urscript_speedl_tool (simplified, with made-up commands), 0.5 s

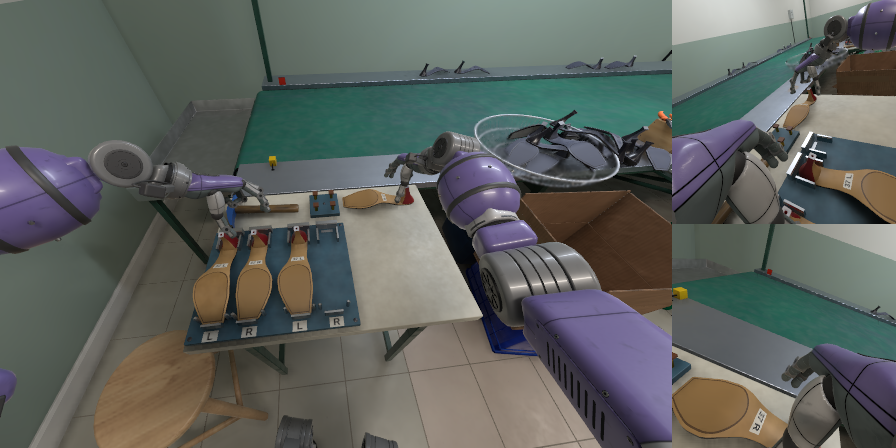R 173 440 519, -26 97 1, -8 -3 100, 92, tips 15 -7 124, 24 100 125, 6 100 125, -10 40 66. L -196 376 330, 30 94 -17, -61 5 -79, 76, tips 15 -1 124, 24 -92 125, 6 -92 125, -10 -40 66. Base. Head 10 50. Camera 510, 0 77 64, 100 0 0

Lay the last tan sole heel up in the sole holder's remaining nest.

right: speedl(in_tool([-0.001, -0.001, 0.034, 0.00, 0.00, 0.02]), a=5)
right: rq_move(71)
right: set_thumb([0.000, 0.027, 0.000])
right: set_index([0.001, -0.027, 0.000])
right: set_middle([0.000, -0.025, 0.000])
right: set_ring([0.000, 0.000, 0.000])
left: speedl(in_tool([0.000, 0.000, 0.000, 0.00, 0.00, -0.01]), a=5)
left: rq_move(53)
left: set_thumb([0.000, 0.000, 0.000])
left: set_index([0.000, 0.000, 0.000])
left: set_middle([0.000, 0.000, 0.000])
left: set_ring([0.000, 0.000, 0.000])
set_base([0.000, 0.000, 0.000])
set_head([0.00, 0.00])
